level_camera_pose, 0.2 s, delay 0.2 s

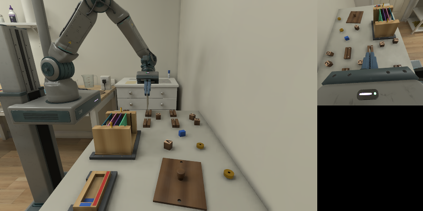R -54 185 727, 1 65 -76, -100 0 -1, 2. Base. Camera 316, 0 32 95, 100 -1 0
R487546432501565424400500499002 B500500500

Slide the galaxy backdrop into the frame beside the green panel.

R483534411501565424400500499000
